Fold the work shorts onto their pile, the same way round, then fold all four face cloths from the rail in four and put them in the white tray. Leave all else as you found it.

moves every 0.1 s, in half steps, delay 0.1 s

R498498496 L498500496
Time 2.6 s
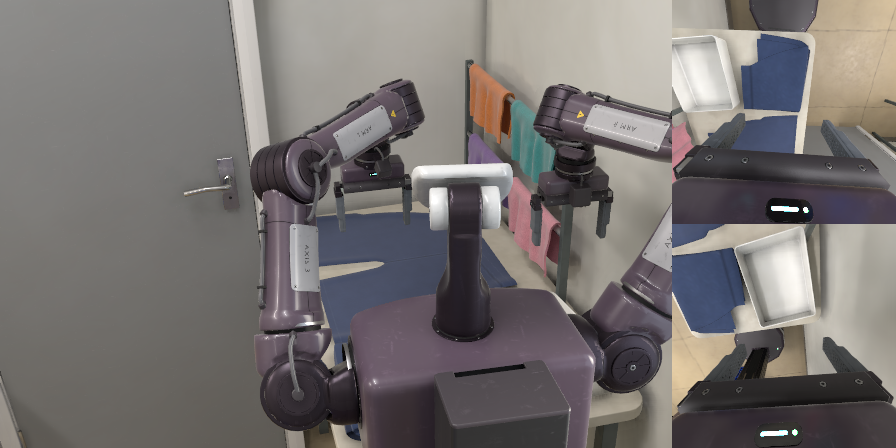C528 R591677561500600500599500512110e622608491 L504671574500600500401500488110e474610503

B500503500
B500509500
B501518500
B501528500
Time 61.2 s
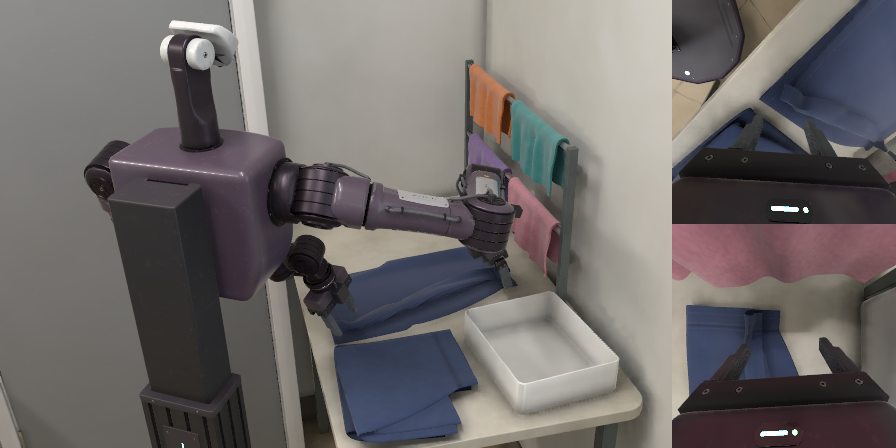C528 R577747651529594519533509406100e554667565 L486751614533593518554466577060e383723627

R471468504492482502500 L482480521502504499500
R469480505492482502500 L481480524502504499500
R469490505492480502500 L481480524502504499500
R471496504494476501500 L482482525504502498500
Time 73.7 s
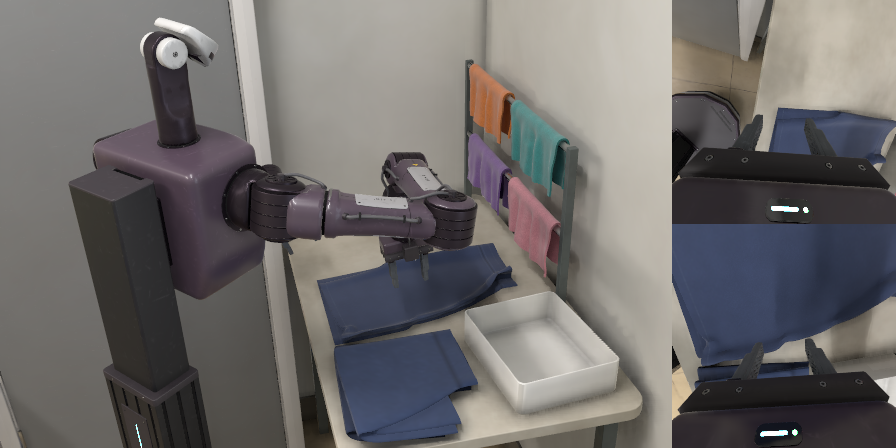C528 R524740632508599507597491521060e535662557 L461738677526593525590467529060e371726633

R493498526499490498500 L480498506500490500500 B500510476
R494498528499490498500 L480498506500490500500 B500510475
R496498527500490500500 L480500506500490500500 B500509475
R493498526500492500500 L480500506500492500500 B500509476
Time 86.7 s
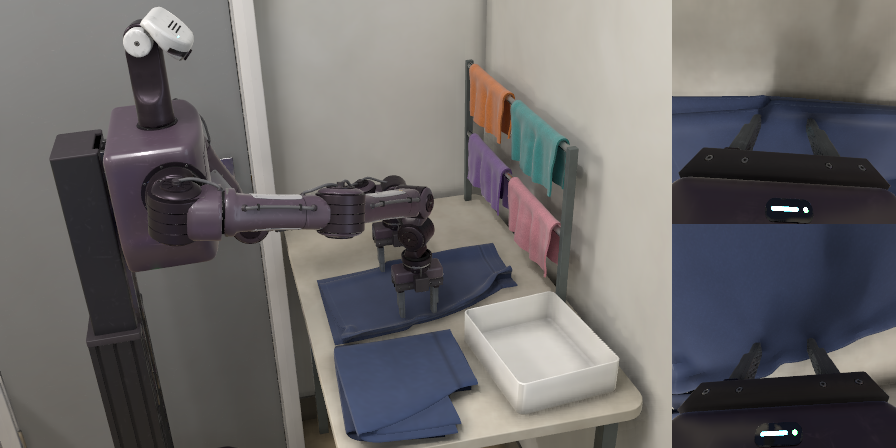C528 R528763632500600501598500517065e487664577 L519763684500600500598500518065e429717674

R496504497
L497502499
R497498499
hold
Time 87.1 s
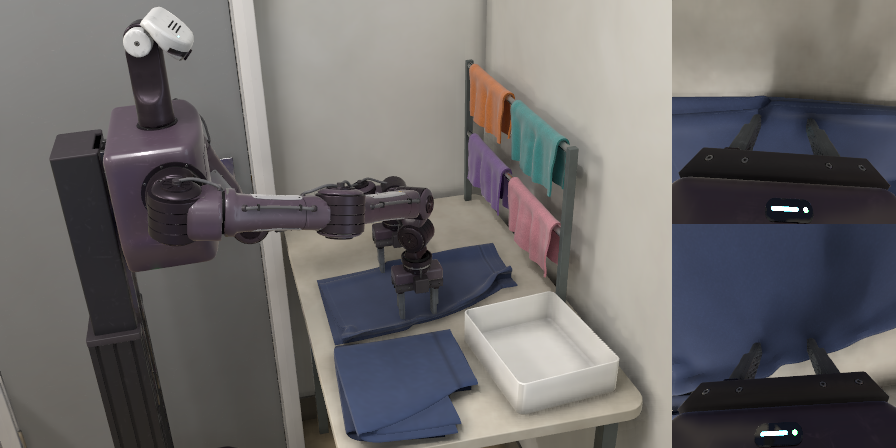C528 R528763632500600501598500517065e487664577 L519763684500600500598500518065e429717674

hold
R497502499 L497500499
R497504499 L497502499
R496502497 L499502498
hold
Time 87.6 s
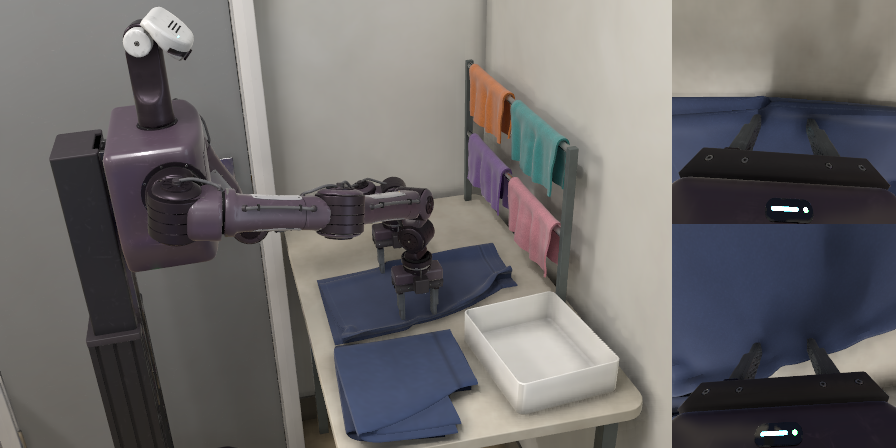C528 R528764632500600501598500517065e487664577 L519764684500600500598500518065e429717674

hold
L497500499
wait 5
R497502499 L497502499
R497504499 L497504499
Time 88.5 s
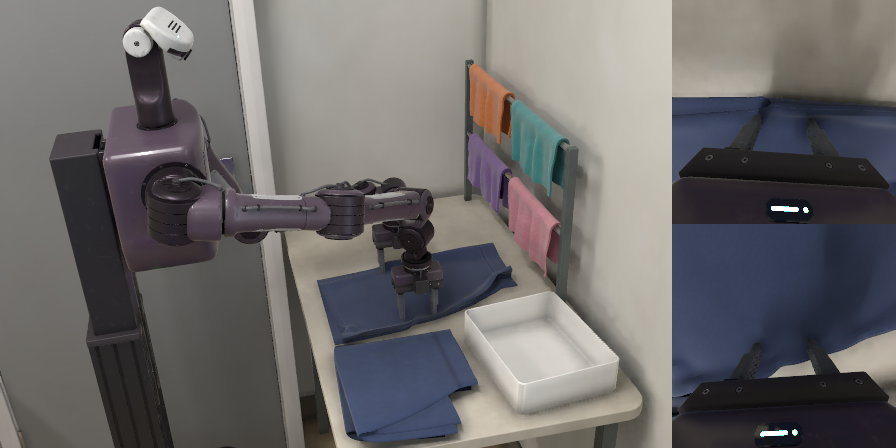C528 R528764632500600501598500517065e487665578 L519764684500600500598500518065e429717674

L497504499
R496502497
hold
hold
R496502497498500501495 L497502499500500500495
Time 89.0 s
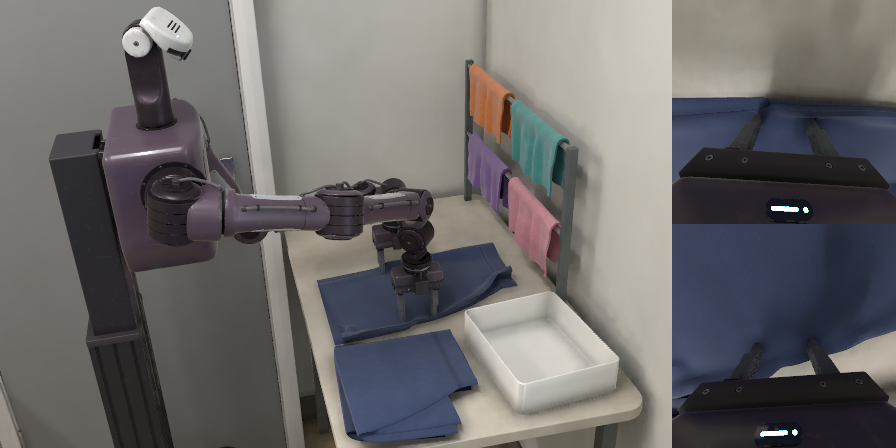C528 R528764632500600501598500517065e487665578 L519764684500600500598500518065e429717674

hold
hold
R496500497500500500495 L497502499500500500495
R498500496500500500495 L497502499500500500495
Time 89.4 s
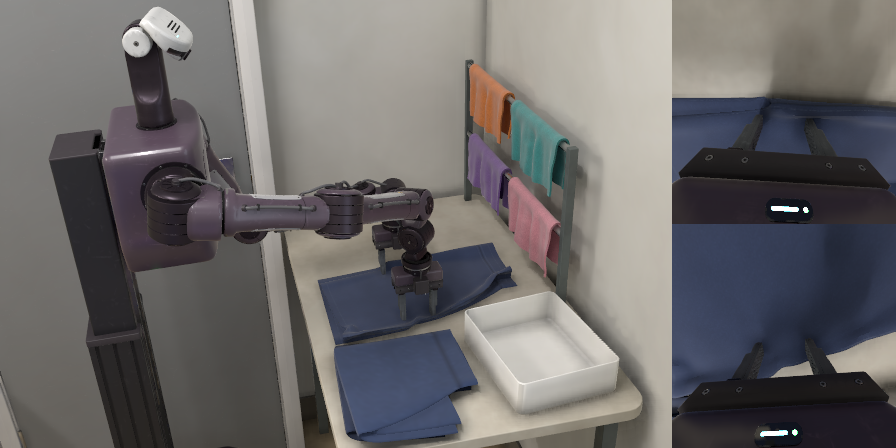C528 R528764632500600500598500517058e486665578 L519764684500600500598500518058e428717674

R499502498500500500495 L497502499500500500495
R497502499500500500495 L497502499500500500495
R496500497500500500495 L497502499501500502495
R498502496500500500495 L497502499501500502495
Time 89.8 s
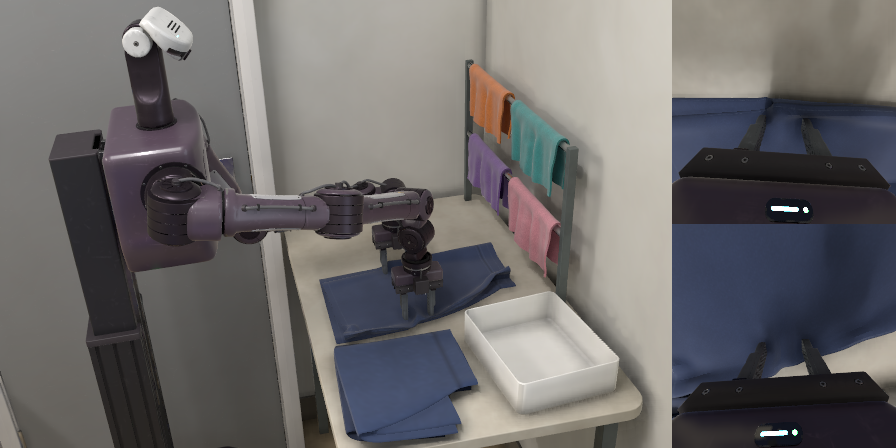C528 R528764632500600500598500517048e486665578 L519764684500600500598500518048e429717675

R498502496500500500495 L497502499500500500495
R498500496500500500495 L497502499500500500495
R498502496500500500495 L497502499500500500495
R498502496500500500495 L497502499500500500495
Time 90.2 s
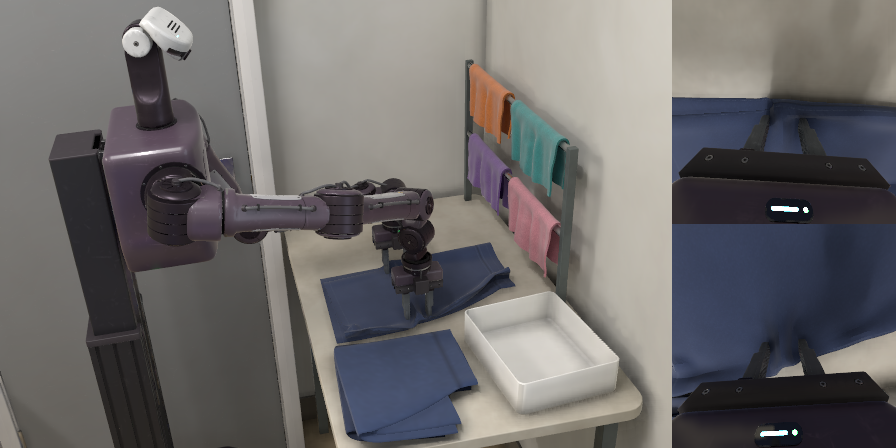C528 R528764632500600500598500517039e486665578 L519764684500600500598500518039e429717675

R496502497500500500495 L497502499500500500495
R496502497500500500495 L497502499500500500495
R496502497500500500495 L497502499500500500495
R498502496500500500495 L497502499500500500495
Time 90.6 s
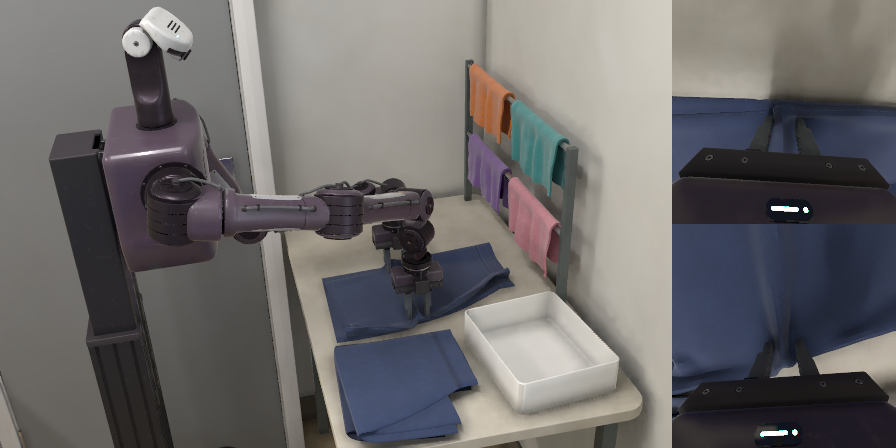C528 R528764632500600500598500517029e486665578 L519764684500600500598500518030e428717675

R499502498500500500495 L497502499500500500495
R499502498500500500495 L497502499500500500495
R496500497500500500495 L497502499500500500495
R496500497500500500495 L497502499500500500495
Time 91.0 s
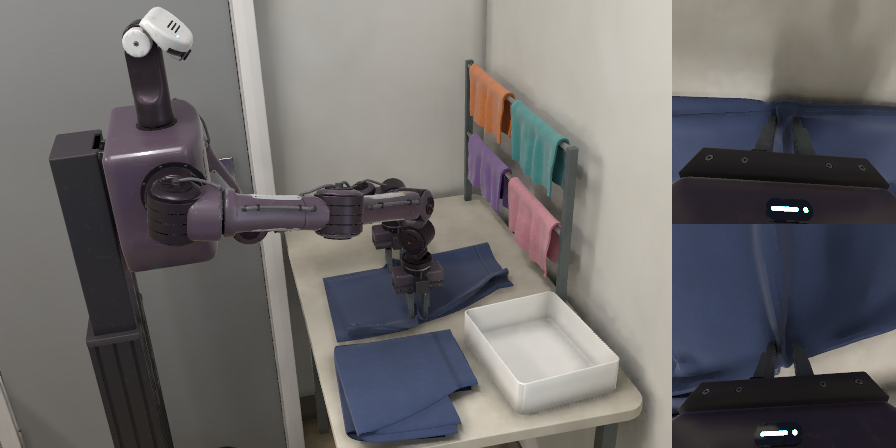C528 R528764632500600500598500517020e486665578 L519764684501600500598499518021e428717675

R498502496500500500495 L497502499500500500495
R498502496500500500495 L497502499499500503495
R496502497500500500495 L497502499499500503495
R496502497500500500496 L497502499500500500496
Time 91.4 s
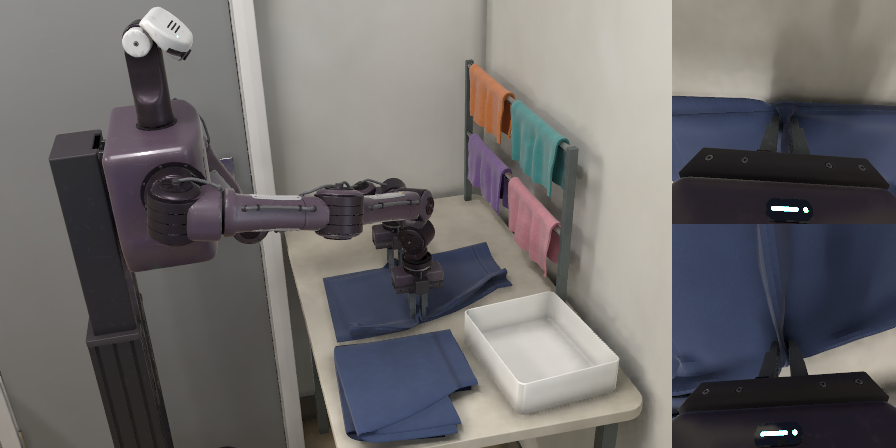C528 R528764632500600500598500517011e486665578 L519764683500600500598500518012e429716674

R498500496500500500497 L497502499500500500497
R499500498500500500497 L498502501500500500497
R499502498
hold
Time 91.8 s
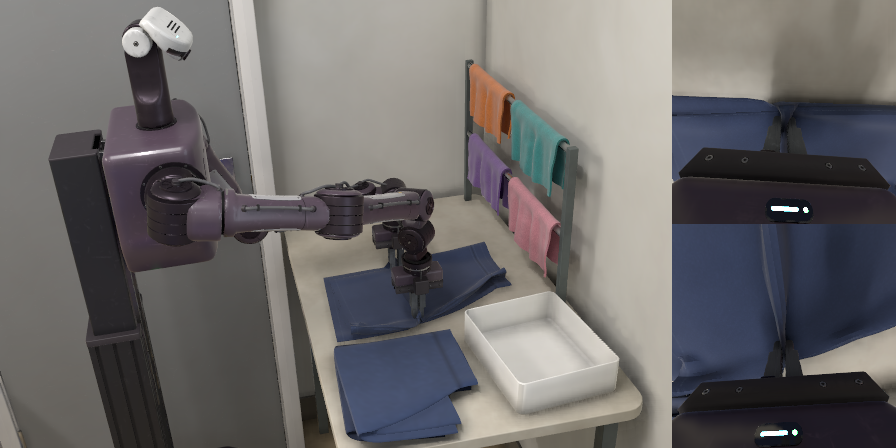C528 R528764632500600501598500517004e486665578 L519764684500600500598500517008e429717674

L497502499
R499500498499500498497 L497502499500500500497
L497502499500500500505
L497502499500500500505
R498502496500500500505
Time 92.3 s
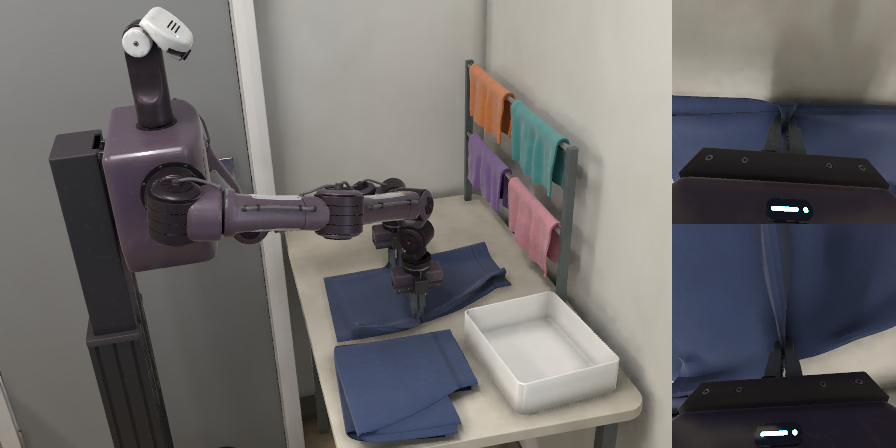C528 R528764632500600500598500518003e486665578 L519764683500600500598500517008e429717674

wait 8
R499500498500500500540
R499500498500500500540
R499502498500500500540
R499502498500500500540
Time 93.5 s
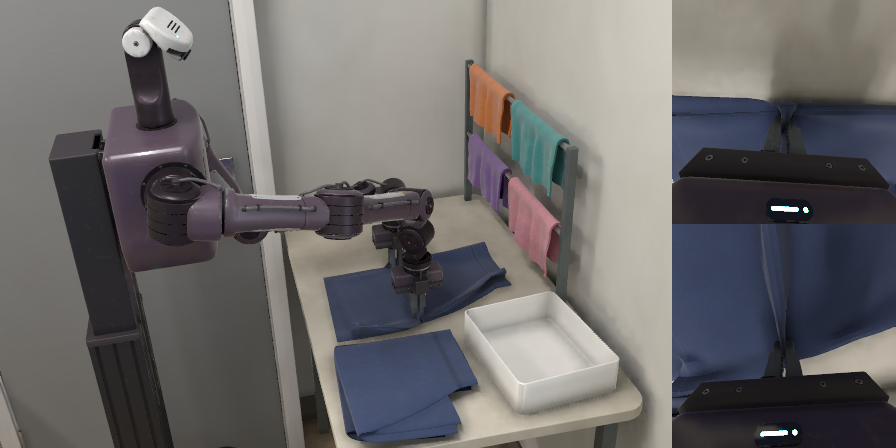C528 R528764632500600500598500517004e486665578 L519764683500600500598500517007e429717674

R498500496500500500540
R496500497500500500540
R498502496500500500540
hold
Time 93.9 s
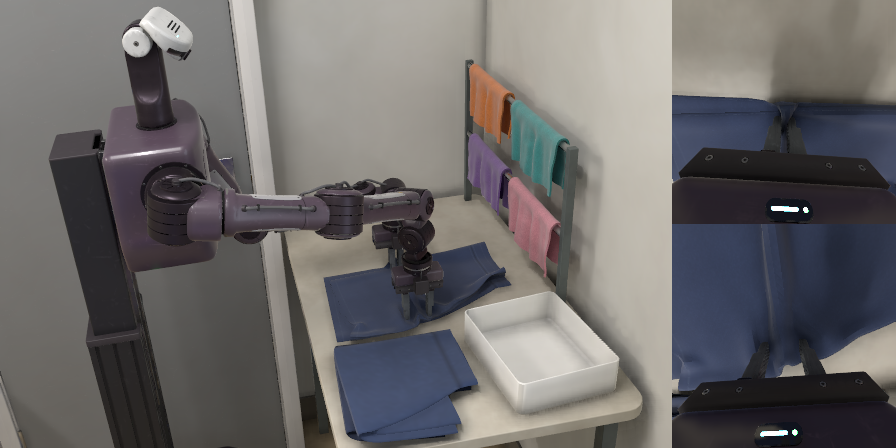C528 R528764632500600500598500517057e486665578 L519764683500600500598500517007e429717674

hold
hold
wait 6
R497504499
R497506499
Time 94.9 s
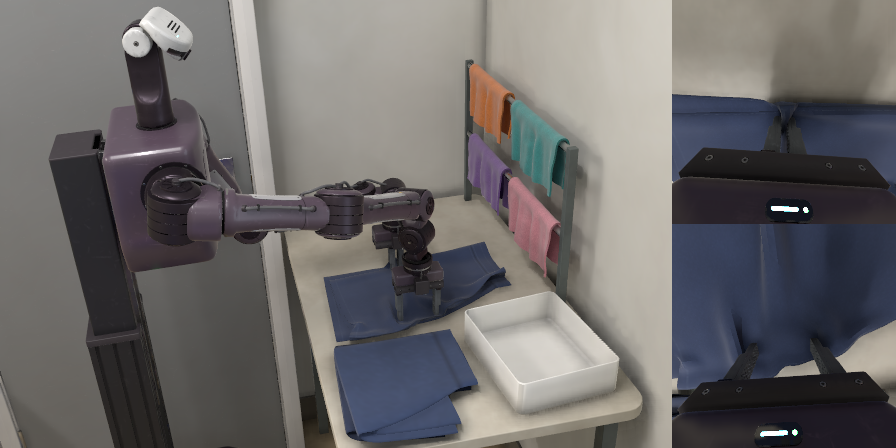C528 R528764632500600500598500517075e486665579 L519764683500600500598500517007e429717674

R496506497
R496508497
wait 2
R496508497500500500490
R496508497500500500490
R496508497500500500490
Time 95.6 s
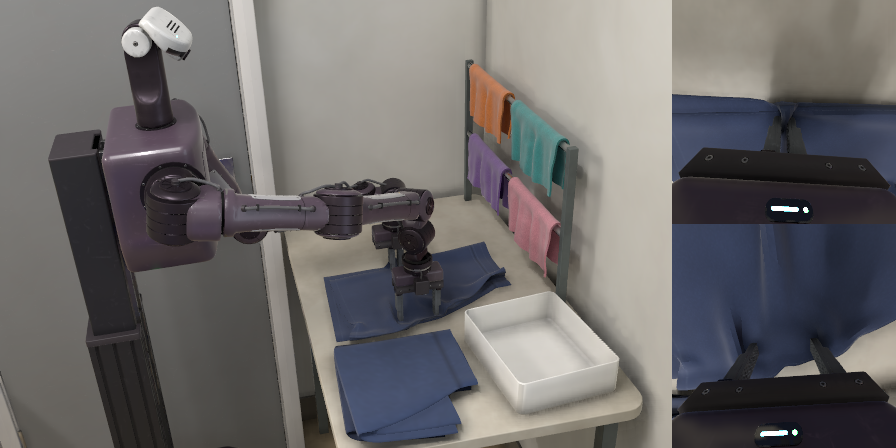C528 R528765632500600500598500517075e486665579 L519764683500600500598500517007e429717674

hold
hold
R496508497500500500490
R496508497500500500490
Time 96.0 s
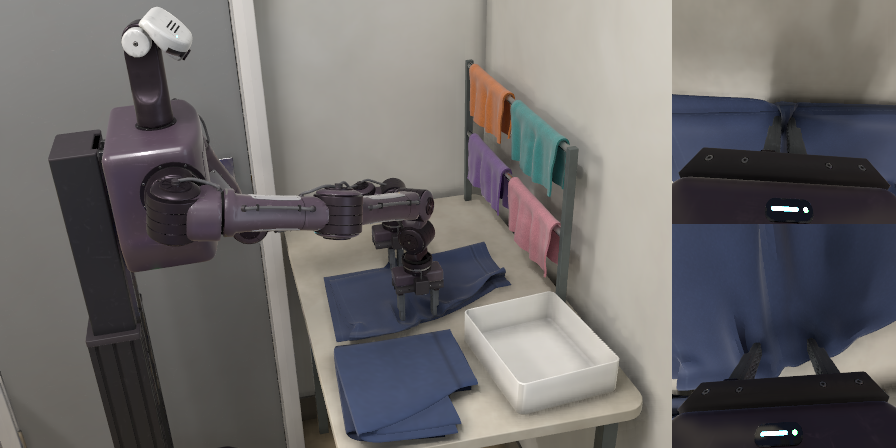C528 R528765632500600500598500517055e486665579 L519764683500600500598500518007e429717674

R496508497500500500490
R496508497500500500490
R496508497500500500490
hold
R498508496500500500490
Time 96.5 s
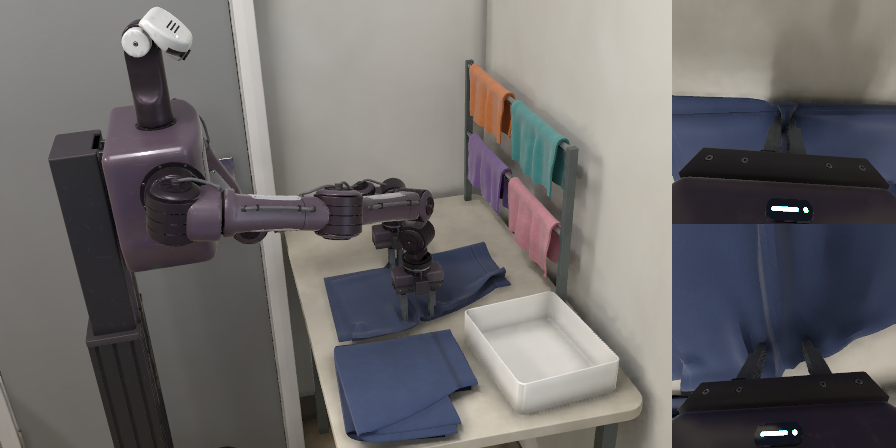C528 R528765632500600501598500517046e486665578 L519764683500600500598500518007e429717674

R498508496500500500490
R496508497499500498490
hold
hold
R498508496500500500490
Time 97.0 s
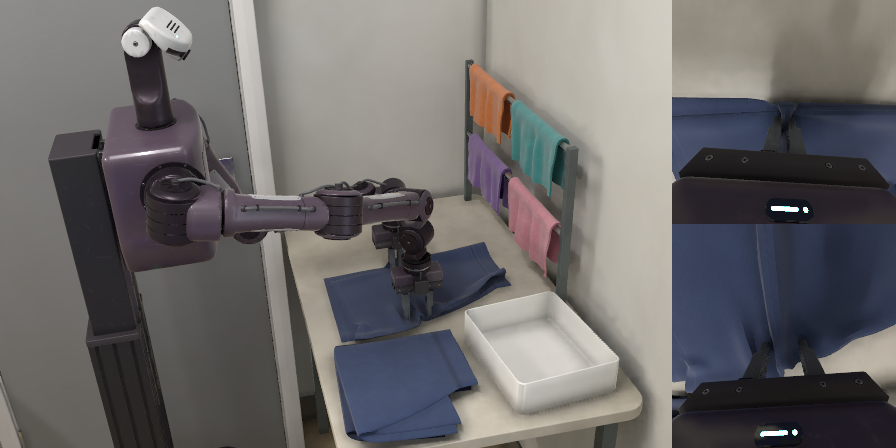C528 R528765632500600500598500517037e486665578 L519764683500600500598500518007e429717674

R498508496500500500490
R495510496498500501490
R495508496498500501490
R495508496500498500491
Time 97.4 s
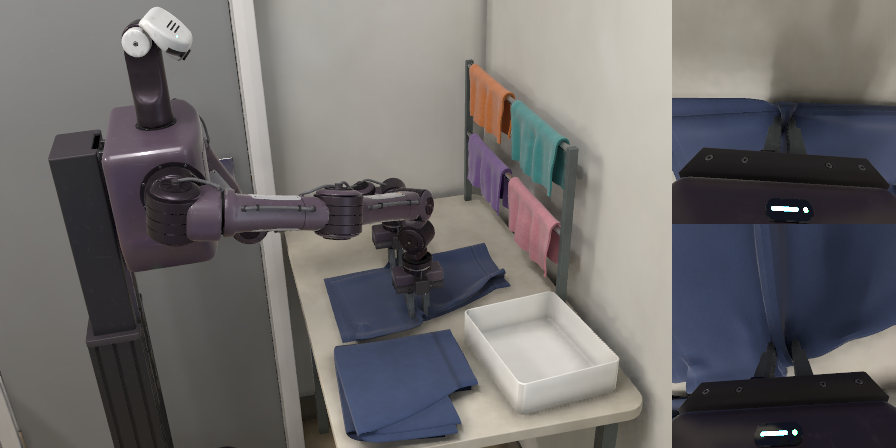C528 R528765632500600500599500517019e486665579 L519764683500600500598500517007e429717674

R495510496500498500491
R497510495500500500493
R497510495500500500493
hold
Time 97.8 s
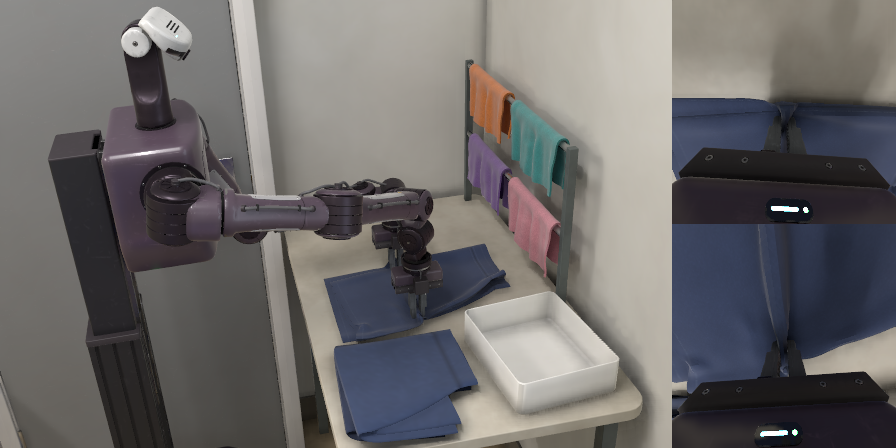C528 R528765632500600501598500518008e486665578 L519764684500600500598500517007e429717674

hold
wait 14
R500502496 L500494500502500499490
R500494496 L500488500
R500486496498502496500 L497482499501500497500
